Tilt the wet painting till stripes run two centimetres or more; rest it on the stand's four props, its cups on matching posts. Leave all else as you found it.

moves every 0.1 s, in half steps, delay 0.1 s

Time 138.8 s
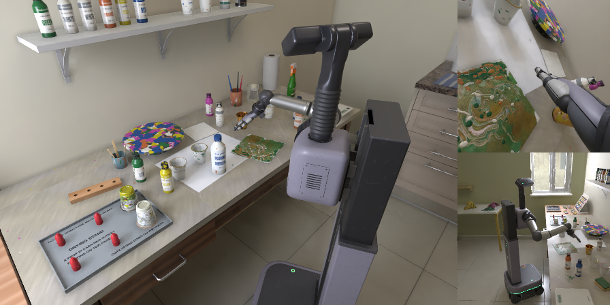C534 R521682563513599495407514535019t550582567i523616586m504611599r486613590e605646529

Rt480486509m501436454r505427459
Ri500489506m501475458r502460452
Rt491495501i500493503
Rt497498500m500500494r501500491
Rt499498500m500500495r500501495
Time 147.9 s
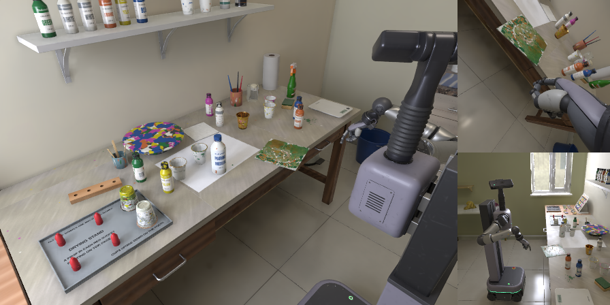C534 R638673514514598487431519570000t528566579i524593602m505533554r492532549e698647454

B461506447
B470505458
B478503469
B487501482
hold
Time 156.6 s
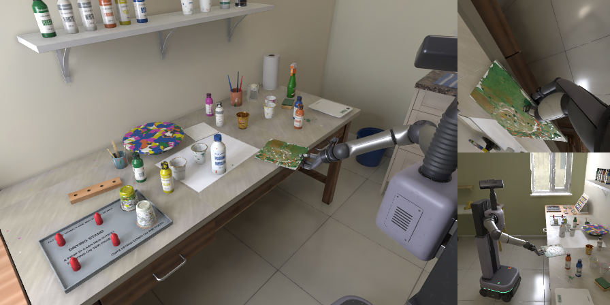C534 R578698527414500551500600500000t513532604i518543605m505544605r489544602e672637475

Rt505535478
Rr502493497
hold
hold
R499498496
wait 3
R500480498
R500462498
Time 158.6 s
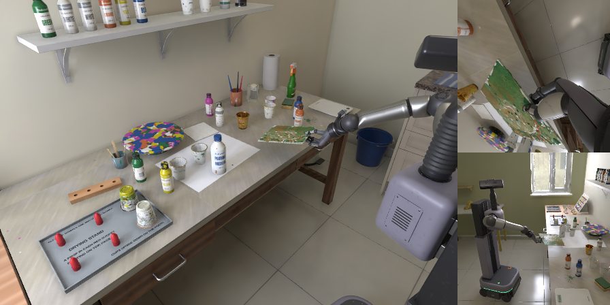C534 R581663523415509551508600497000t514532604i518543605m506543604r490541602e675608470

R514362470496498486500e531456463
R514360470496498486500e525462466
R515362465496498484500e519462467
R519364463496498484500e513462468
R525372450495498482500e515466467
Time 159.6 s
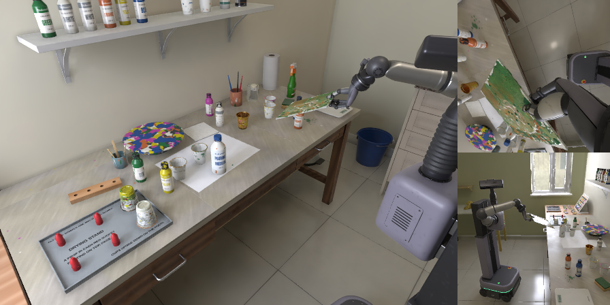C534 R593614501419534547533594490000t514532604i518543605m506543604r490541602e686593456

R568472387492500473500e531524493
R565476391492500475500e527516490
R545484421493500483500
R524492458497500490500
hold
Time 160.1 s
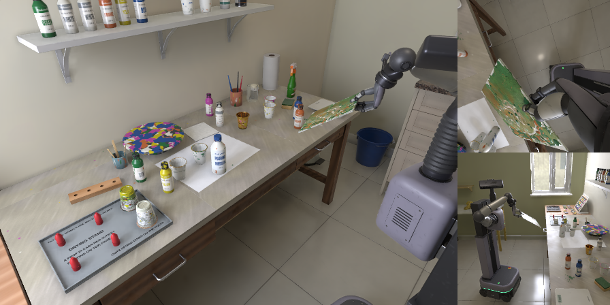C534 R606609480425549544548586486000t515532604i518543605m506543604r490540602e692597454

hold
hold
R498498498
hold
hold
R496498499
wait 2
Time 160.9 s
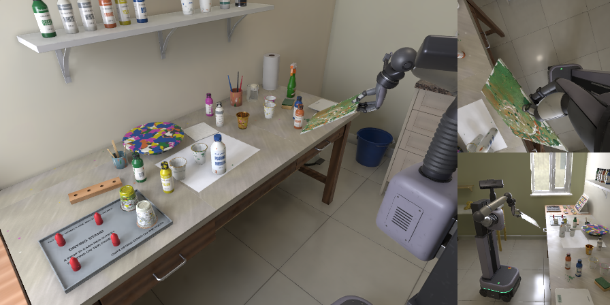C534 R606609480426550544549586485000t515532604i518543605m506543604r490540602e692597454

hold
hold
Rt503536477m498489494r501495498 B503503504
B507510510
Ri497476486m499491495 B512517518
Rm500496498 B517524526
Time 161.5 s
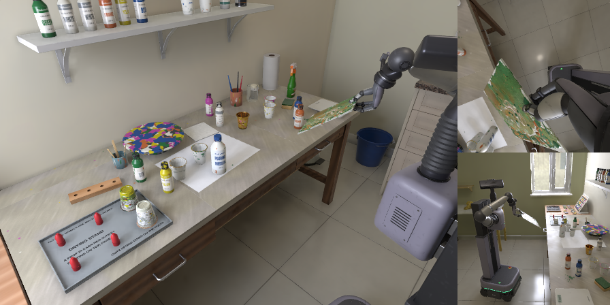C534 R602609480425550543549586486000t514532604i518543605m504542604r490539601e689597455

Rm500495497 B522531533
Rm499491495 B526538539
Rm500493497 B530543545
R496498499m499492496 B533548550
Rm498489494 B535552555
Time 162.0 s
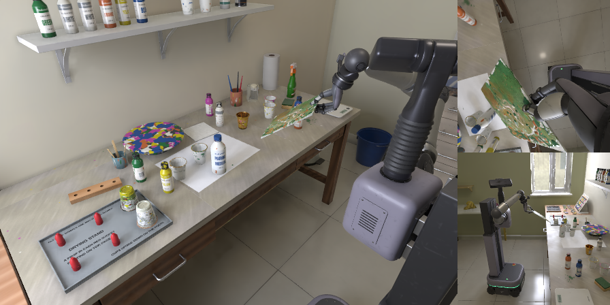C534 R565609477420550532551586493000t515532604i518543605m506542605r490539602e658596464

Rm499492495 B537556558
Rm500495497 B539559561
Rm500497498 B540560563
Rt503536477m499494497 B540561564
B540561564
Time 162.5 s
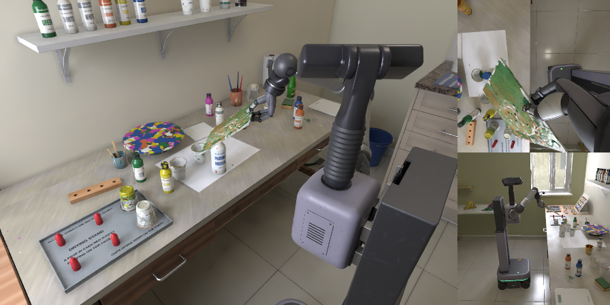C534 R507609462415551514552586504000t514532604i518543605m504542604r490539602e602596470

Rm500496498 B540561563
Rm501498499 B539559561
B537556558
R502498498500500502500 B534551554
Rt502536477m501496498 B532547550
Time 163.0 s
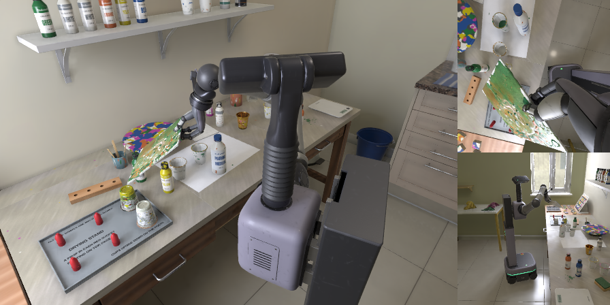C534 R454610435414551495549586515000t514532604i518543606m503543605r490540602e544597463

B529542545
B525536539
Rm500495497 B521530532
B517523525
B512516517
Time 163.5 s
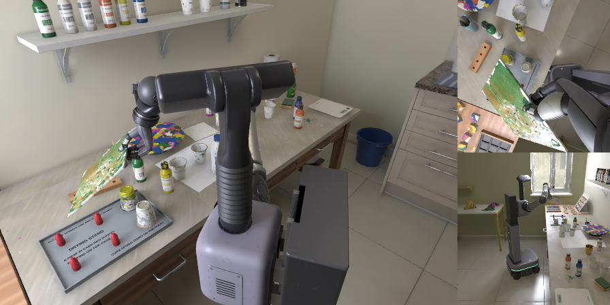C534 R423610411415550482546586522000t514532604i518543605m503542604r490540602e506597451

B506509510
Ri497475485m500496498
hold
hold
Rm501497499
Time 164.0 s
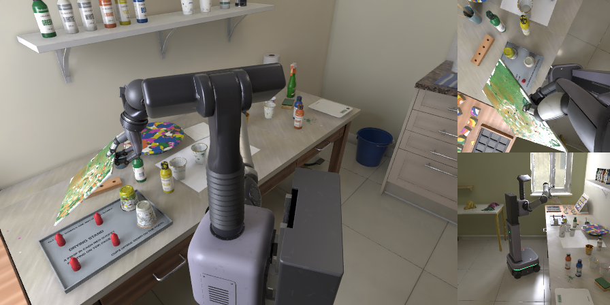C534 R419609407416550480545586523000t514532604i518543605m503542604r490540602e498597447

hold
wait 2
R502498498t502536477m500495498
hold
hold
R485508494499514494500m501497498
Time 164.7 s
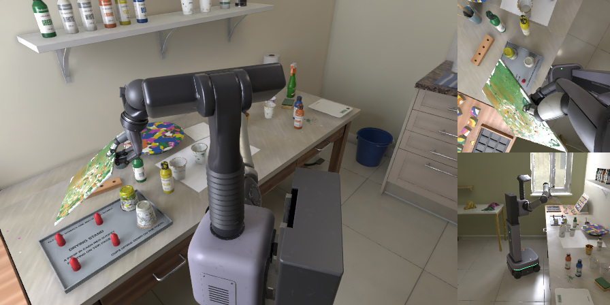C534 R419609406416550480546586523000t514532604i518543605m503542605r490540602e498597447

R469516493496526488500
R456522490496536484500
R452524489493540483500
R452524491495540482500t501536478m500495498
R454524491493542483500
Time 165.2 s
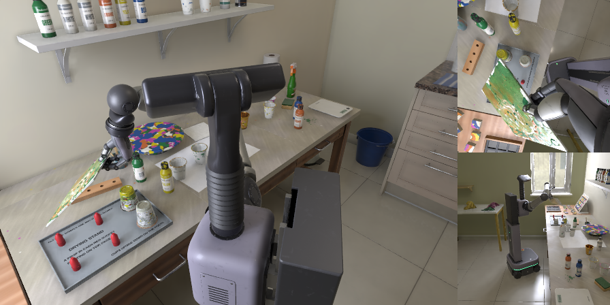C534 R412613406418557495557582510000t514532604i518543605m503543605r490540602e492592444

R454522491495542482500
R454522491495542482500
R454522491495540481500m501497498
R454522491493540483500
R454522491493540483500
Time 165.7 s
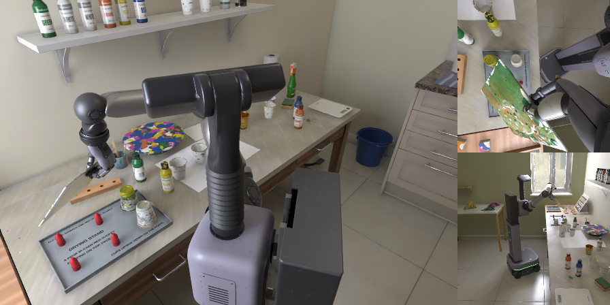C534 R402619405429568516568573489000t513532604i518543605m503543605r490540602e480586435

R454524491493540483500
R454524489495540482500
R452524491495540482500i497474484m500495498
R452522491495540482500
R452522491495540482500
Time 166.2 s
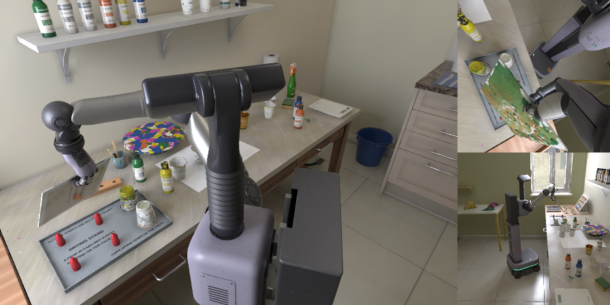C534 R393624404446578531570563465000t513532604i518543605m503543605r490540602e466584426

R450524493495540482500m501496498
R452522493496538484500
R467516493496528488500
hold
hold
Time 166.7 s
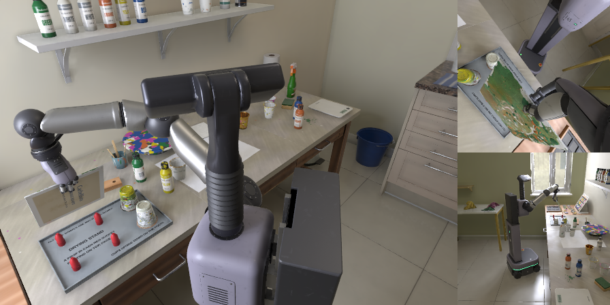C534 R384629403465585540565553446000t513532604i518543605m503543605r490540602e453589416

hold
R502498498
hold
hold
hold
hold
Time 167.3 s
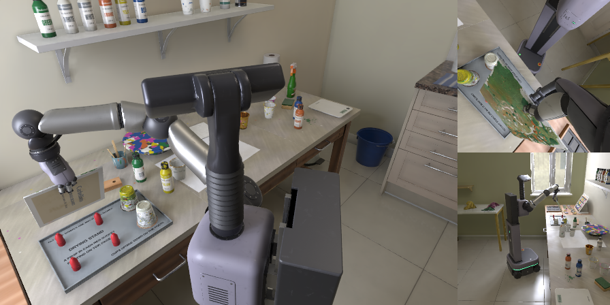C534 R384630403465585540565553445000t513532604i518543605m504543605r490540602e452589415

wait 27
Ri497473483
hold
hold
hold
hold
hold
hold
hold
hold
hold
hold
hold
hold
hold
hold
hold
hold
hold
hold
hold
hold
hold
hold
hold
hold
Rt500536478m500497499
hold
hold
hold
hold
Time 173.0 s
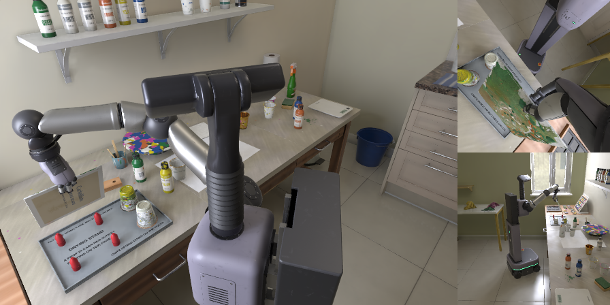C534 R384630403465585540565553445000t513532604i518543605m503543605r489541602e452589415

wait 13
Rt502535478i497472482r502494497
hold
hold
Rr500496498
hold
hold
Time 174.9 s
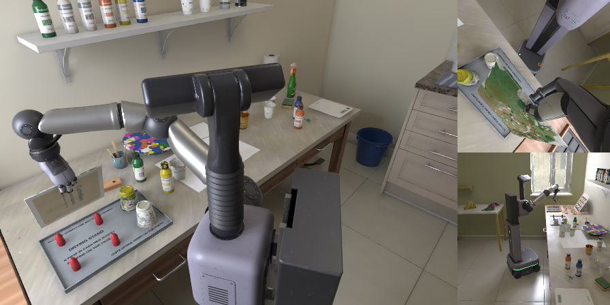C534 R384630403465585540565553445000t513532604i518543605m503543605r490542603e452589415

hold
Rm500496498r501494497
hold
hold
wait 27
R507516493512500510500e512496514
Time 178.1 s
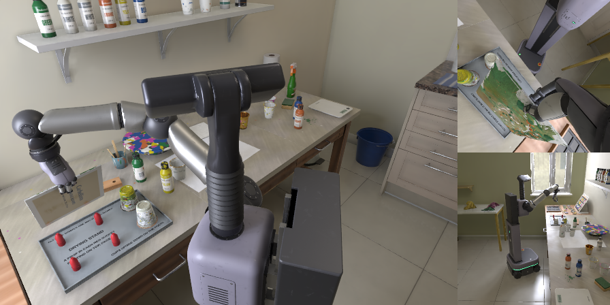C534 R384630403465585540565553445000t512532604i518543605m503543605r490542602e452589415

R512536488521500521500
R518550483529500530500
R519554481531500532500
R519556481531500532500
R519556481531500532500
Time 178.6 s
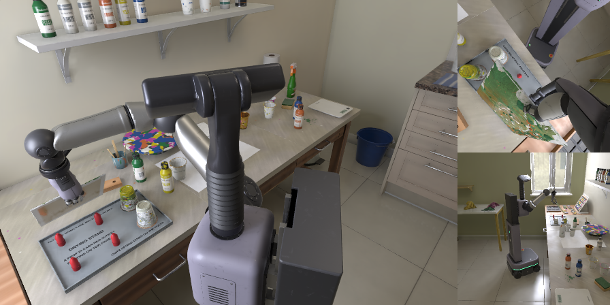C534 R386638402453571553555570455000t512532604i518543605m503543605r490542602e457587418

R517556481531500534500
R517556481531500534500t503535479
R517556481531498532500e500482472
R517556481531498532500
R518558483531500532500
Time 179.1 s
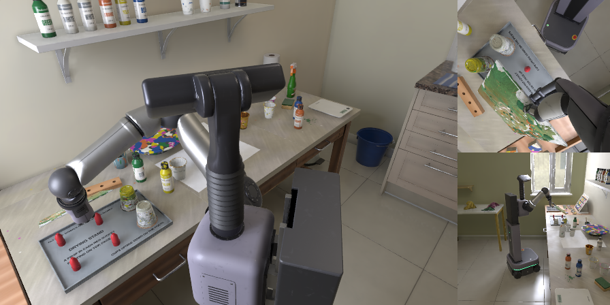C534 R389649399440544566536589473000t513532604i518543605m503543605r490542602e460582415

R516558485531500532500
R516558484531500532500
R516558484533500531500e460508423
R516560484531500534500
R516556485529500532500
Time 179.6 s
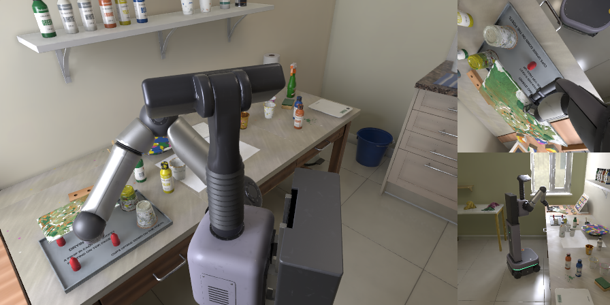C534 R392660396433513573515599495000t513532604i518543605m503543605r490542602e455580402

R511540490522498523500
R507520493
hold
hold
hold
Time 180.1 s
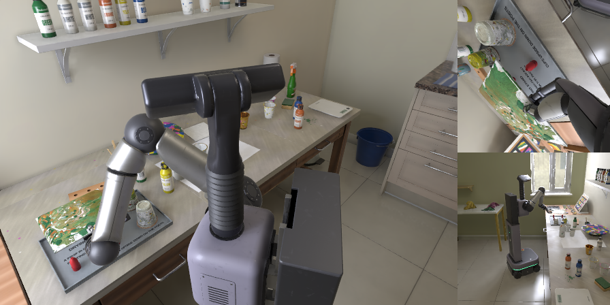C534 R393666395432496573502600507000t513532604i518543605m503543605r490542602e448584391

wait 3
R502498502t504535479m501495498r501495497
hold
hold
Rr500496498
hold
hold
R501518494500502500500
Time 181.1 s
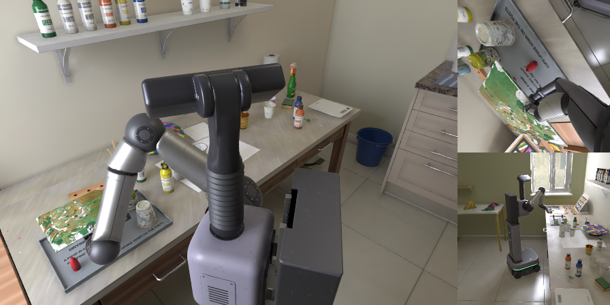C534 R394666395432497573502600507000t513532604i518543605m503543605r490542602e448584392

R501536492498502498500
R500552488
R499556490495502497500e469538493
R501550492493502495500e474534502
R501542494491502493500
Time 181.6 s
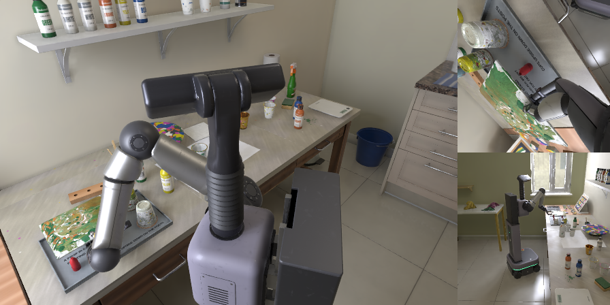C534 R394674394432499574504600505000t513532604i518543605m503543605r490542602e444589390

R501534496489500492500
R502530498486500490500
R500524498486500488500
R500520500484500488500
R500516498482500490500
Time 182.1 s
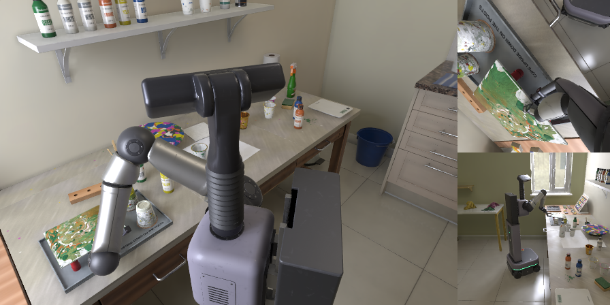C534 R394682393433509574510599497000t513532604i518542605m503543605r490542602e442593392

R500512500483500492500
R502508500487500494500
hold
Ri498472482m501494497r501493497
R500500498
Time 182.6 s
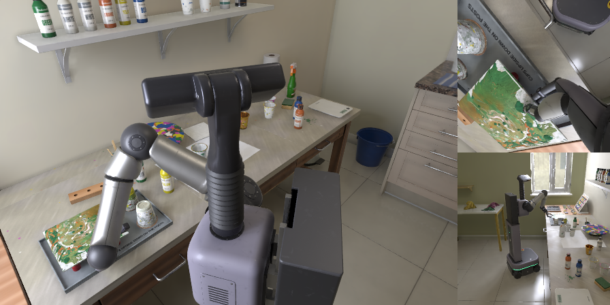C534 R394685393434520572516598487000t513532604i518543605m503543606r489543603e442593397

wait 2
Rt501519492i499485493m500497498r501496498
R502498498498500498500t501500500i501500500m499500500r501500500
Rt500498500i500501500m500501500r500502500
R502496500495500497500t500498500i500502500m500503500r500503500
Rt500497500i500503500m500504500r500504500
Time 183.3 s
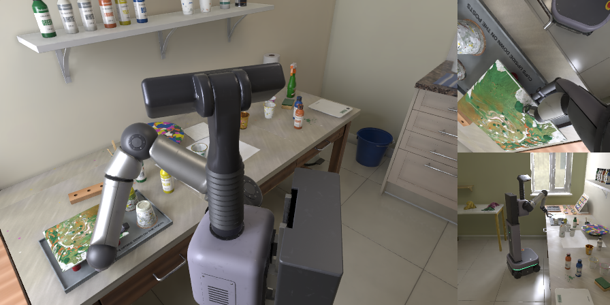C534 R393685393434522572517598486002t513530604i518545606m503545606r490545603e442593397

R502496500496500499500t500493500i500511500m500509500r500510500
R502496498496500499500t500493500i500511499m500509499r500510499
Rt500496500i500507499r500507499
R507496491498500498500
R514498486
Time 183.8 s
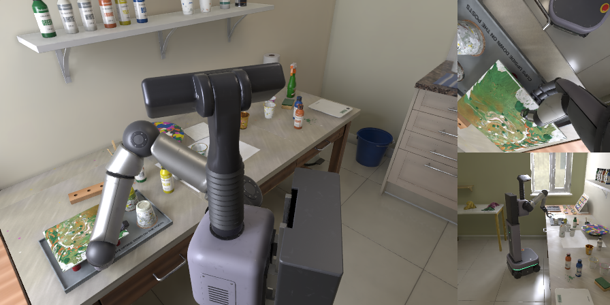C534 R394685393435525572518597483019t513523604i518555605m503555605r489555602e443592399

R523498476
R528496470t500495500i500504500m500505500r500504500e501498490
R531484465t500490500i500510500m500510500r500510500
R533466465
R531438467
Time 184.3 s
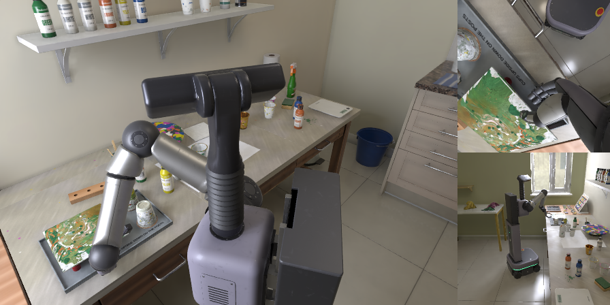C534 R398684388435525571519597483028t513519604i518560605m503560605r489560602e444591397

R531414467
R530398467e550444513
R528398470
R519426479
R510460488
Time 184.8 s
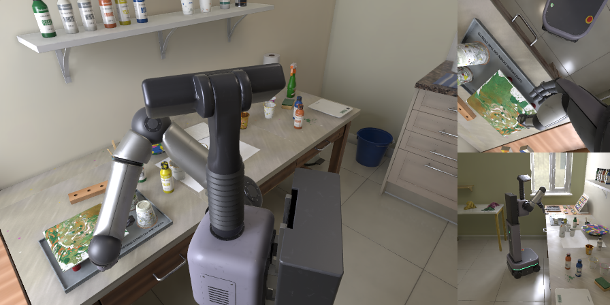C534 R404667381435525571519597482040t513513604i518565605m503566605r489566602e452582398

R503486495
hold
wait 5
R500502500
hold
hold
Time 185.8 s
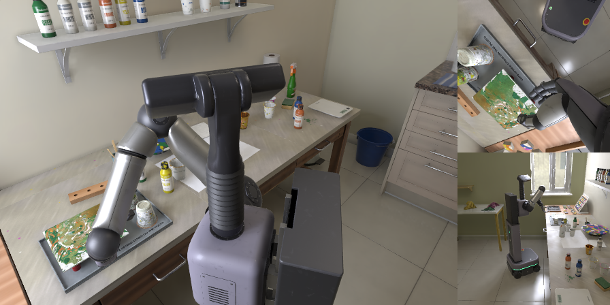C534 R405662380435525571519597483040t513513604i518565605m503566605r489566602e455579398

hold
hold
hold
hold
hold
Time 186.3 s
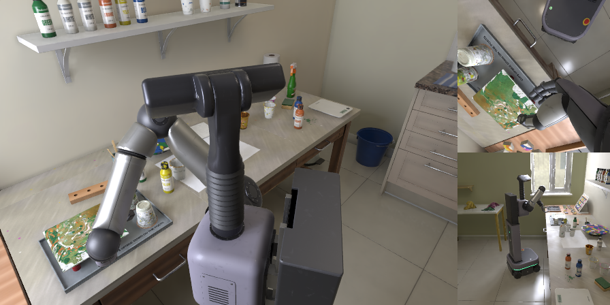C534 R405663380435525571519597483040t513513604i518565605m503566605r489566602e454579398

hold
hold
hold
